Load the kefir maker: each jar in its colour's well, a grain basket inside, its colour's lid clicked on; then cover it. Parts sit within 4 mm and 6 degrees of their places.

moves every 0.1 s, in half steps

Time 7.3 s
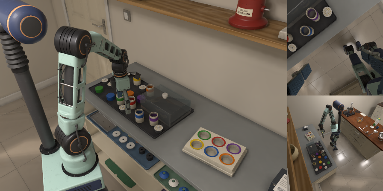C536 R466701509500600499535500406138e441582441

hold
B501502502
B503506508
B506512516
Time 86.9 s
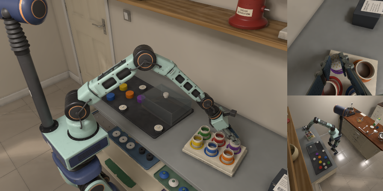C536 R604736477560580491483501401026e496622488

R497454504
R482432517500496502500
R465428534500490502500
R440450557500484502500
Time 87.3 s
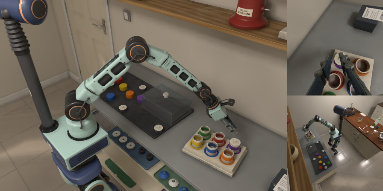C536 R599721482560580494488501401026e489613487

R419480578499480504500
R411498588499476504500
R409504590499476504500
R407504589501476504500
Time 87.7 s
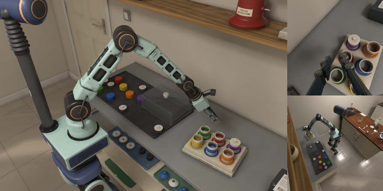C536 R579720501558581504506500400026e478602491

R406506591501476504500
R409506590499476504500
R406506591499476506500
R407504589499476506500
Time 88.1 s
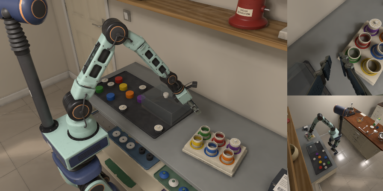C536 R559721522554583514524500403026e468596496

R407504587499476504500
R409506588499476504500
R409506590499476504500
R407506589499476504500
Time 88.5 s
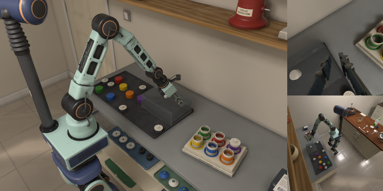C536 R539722541549584522541500409026e458593503

R407506589499476504500
R409506588499476504500
R407508587499476504500
R407510585497476504500
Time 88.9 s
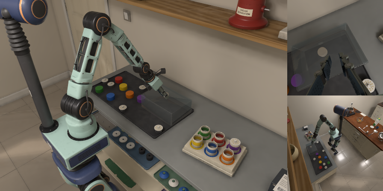C536 R519723561543585530557500418026e448592509

R407510587497476504500
R407510589499476504500
R407510587499476504503
R409510586497476504500
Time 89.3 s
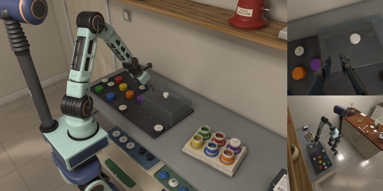C536 R498726581535587535571500429029e440593517

R407510587497476504500
R407512587498476502500
R407512587500476502500
R407512585499476504500
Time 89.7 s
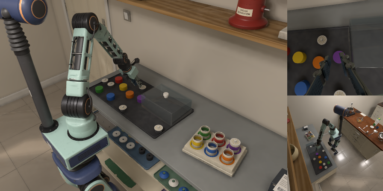C536 R478728600527588539582500443029e433597525

R409512586498476502500
R407512587498476502500
R405514589498476502500
R409514586498476502500
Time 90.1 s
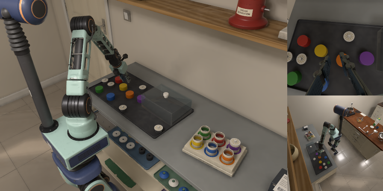C536 R458731620519589541591499459029e427603533

R410512584500476502500
R407512585500476502500
R409512586498476502500
R409514586498476502500
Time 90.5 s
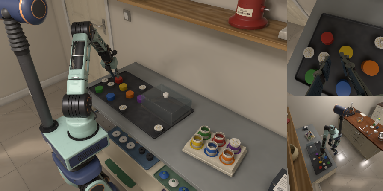C536 R438734640510591541597500476029e423613542

R409514586500476502500
R413512580500478500500
R420510576500478500500
R439508559500484502500
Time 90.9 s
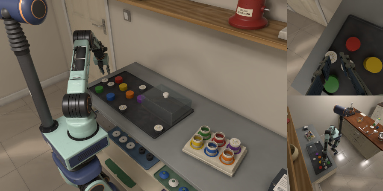C536 R419737657503591540600500493029e420627552

R462506539500490502500
R480502518502494500500
hold
hold
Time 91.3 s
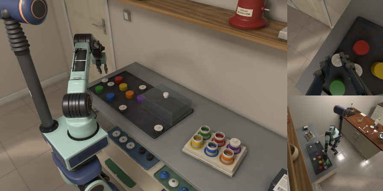C536 R416737660502591540600500496029e419633554

hold
hold
hold
R500514500
R502530500
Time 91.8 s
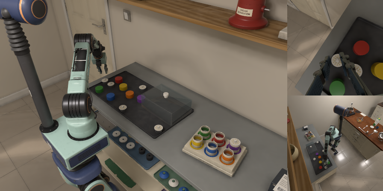C536 R416738660501591541600500496029e419633554

R502548500
R502552500
R500546500
R500532500
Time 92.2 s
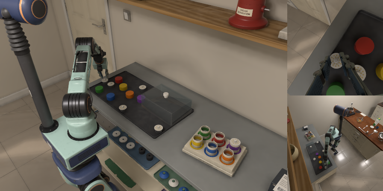C536 R416749660502591540600500496029e419639557

R500516500
hold
hold
R498500498500500500471
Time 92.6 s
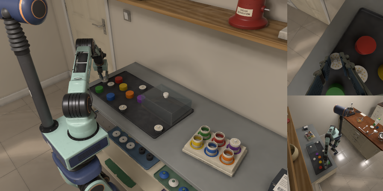C536 R416751660502591541600500496029e419640557

hold
R500500500
hold
hold
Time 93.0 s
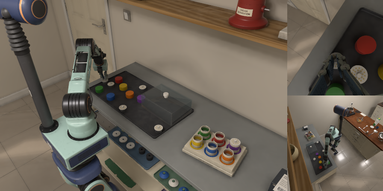C536 R416751660502591541600500496011e419640557

hold
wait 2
R500480500
R503456496
R516432483500504500500
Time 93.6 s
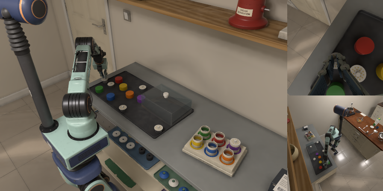C536 R416746660502591541600500496010e419637556

R531426465498508500500
R552438443498512500500
R570460424498518500500
R580472414500520500500
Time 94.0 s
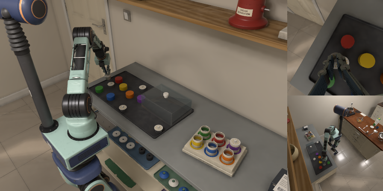C536 R427733648506591541599500487010e422619547

R581476410498520500500
R581478410498522500500
R583480411498522500500
R583480411498520500500
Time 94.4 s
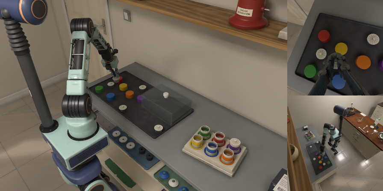C536 R445728628512591540596500471010e426606536

R581480410498520502500
R583478411498522500500
R583478411498520500500
R583480411498520500500
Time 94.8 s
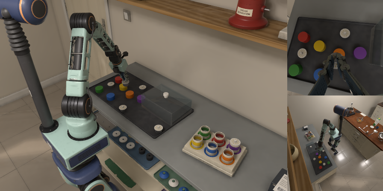C536 R463723608518591538590501457010e431596524

R583482411498522500500
R583486411498522500500
R582490408498522500500
R584492409498520500500
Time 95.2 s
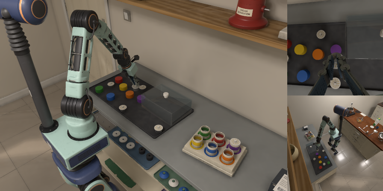C536 R481720588523591534582500442010e435590513

R583494411498520500500
R584496409498522500500
R584498409500522500500
R584500409500522500500
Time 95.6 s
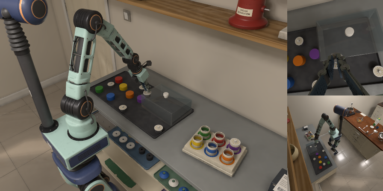C536 R499719567528591530572501430010e442588504

R584500409498520500500
R584500409498520500500
R584500409498522500500
R584502409500522498500
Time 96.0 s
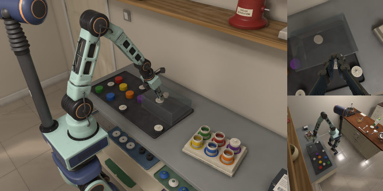C536 R517719547532592524560500420010e449587496

R584502407500522498500
R582500408498520500500
R584500409498522500500
R584502409500522500500
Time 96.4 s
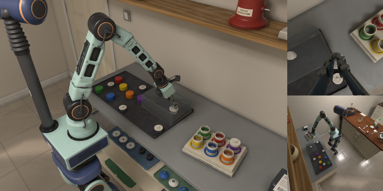C536 R533719529535592519548500412010e458589489

R584502409500520498500
R582504406498522498500
R581504410498522498500
R584504409500520500500
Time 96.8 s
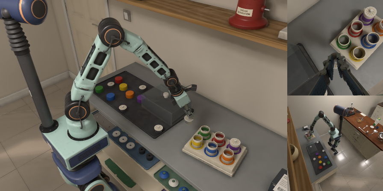C536 R553720506539591512531500405010e467593483

R582504408500520500500
R582504408500522498500
R581504410498522498500
R582506408498522498500
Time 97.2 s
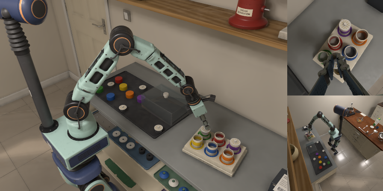C536 R571721485540592506515500401010e477599477

R581508410500520498500
R577508413500520498500
R571508420500518498500
R553506441498514498500
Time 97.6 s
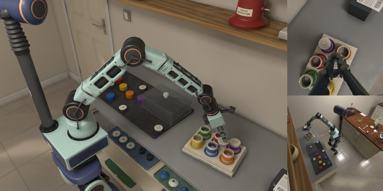C536 R588723466540592501501501400010e487609472

R534504462498510498500
R518500483
hold
hold
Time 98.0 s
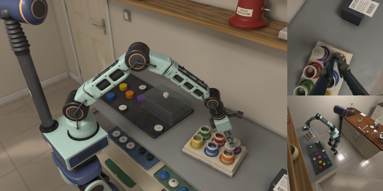C536 R593724461541591499496500400010e490612471

hold
R498516502
R498532502
R500540502
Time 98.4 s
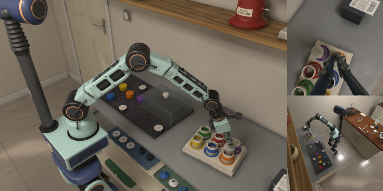C536 R592727461541591498496500400010e491614471

R500538500
R500534500
R500530500
R500518500
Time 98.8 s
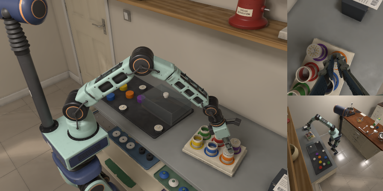C536 R592735461541591498496500400010e494617470

hold
hold
R500502500500500500515
hold
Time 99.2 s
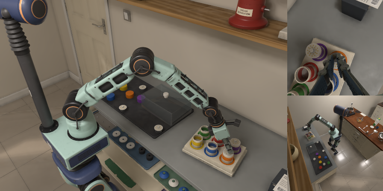C536 R592735461541591498496500400010e494618470

hold
hold
R500498500
hold
hold
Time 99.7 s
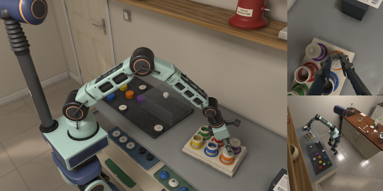C536 R592736461541591498496500400026e494618470

hold
R500478500
R497454504
R484432517500496500500
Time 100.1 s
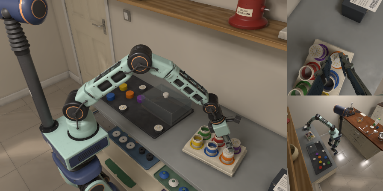C536 R591729462541591499497500400026e492615471

R468428536500490500500
R445452562500484502500
R426482583500480502500
R418500592500478500500
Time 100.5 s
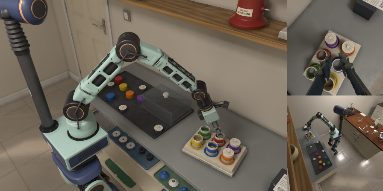C536 R579720477541591504509500400026e482603474

R415504597500478500500
R414506595500476502500
R416508595502476502500
R416506593502478502500
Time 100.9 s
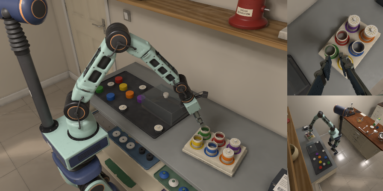C536 R560722498540591511527500404026e472596479

R416506595500476502500
R416506595500476502500
R416508595502476502500
R416506595500476502500
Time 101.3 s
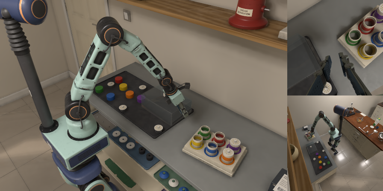C536 R544723516538591517541500409026e464592485

R414506595500476502500
R416506595502478500500
R416508595502478500500
R416506595500476502500
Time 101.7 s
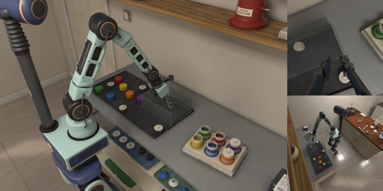C536 R523724540533591524559500419026e457590493

R414506595500476502500
R414506593500476500500
R414506595502476500503
R416506595502476502500
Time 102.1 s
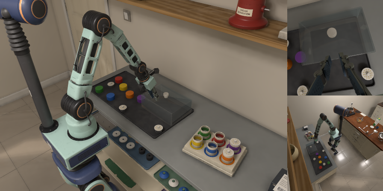C536 R504725561528591529572500431028e450590503

R416506595500478502500
R413508597500478500500
R412508595500476500500
R416508593502476500500
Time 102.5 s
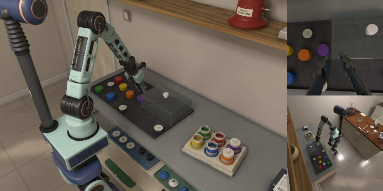C536 R486727582523591533583500445029e442592513

R416510593502476500500
R414512593500476500500
R414512595500476500500
R414512595502476502500
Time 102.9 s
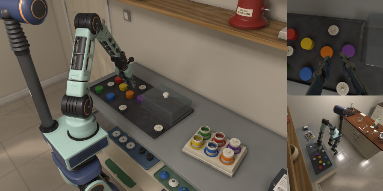C536 R467730603516592537592499460029e435597524

R416514593502478502500
R416516591502478500500
R414516593502476500500
R416516593502476500500
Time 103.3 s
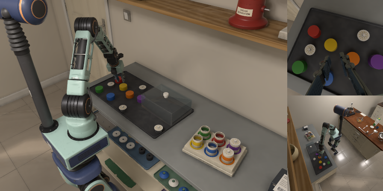C536 R449733624509592539597500477029e430605535

R418516592502476500500
R420516586502478500500
R425514581502480500500
R445510562502484500500
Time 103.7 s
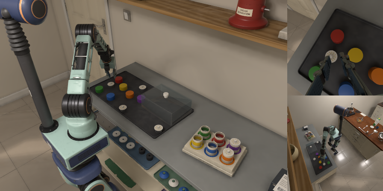C536 R432737643503592540600500493029e426617545

R464506540502490500500
R484502519
hold
hold
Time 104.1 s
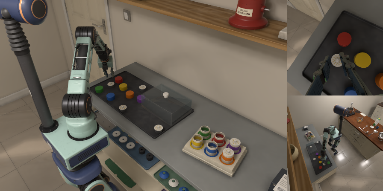C536 R429737647502591540600500496029e425621548

hold
R500514500
R500530500
R500546500
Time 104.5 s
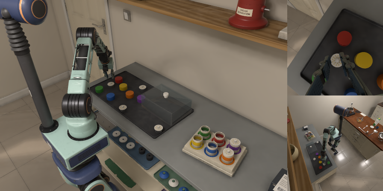C536 R429741647502591541600500496029e425622549

R500552500
R500546500
R500534500
R500518498
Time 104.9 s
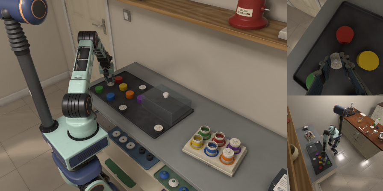C536 R429751647502591541600500496029e425628552

hold
hold
R500498500500500500471
hold
R500500500
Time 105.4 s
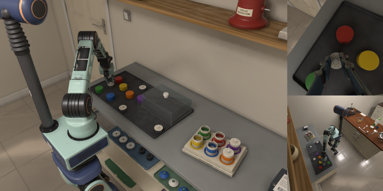C536 R429751647502591541600500496022e425629552

hold
hold
hold
hold
hold
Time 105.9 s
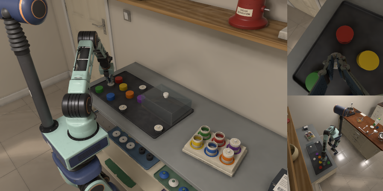C536 R429751647502591541600500496011e425629552

R500480500
R502456498
R515432485500504500500
R533426470498508500500
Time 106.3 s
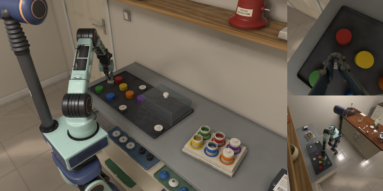C536 R430742645502591541600500495011e425622549

R557436448498514500500
R575456429500518500500
R586468419500520500500
R588472418498522502500
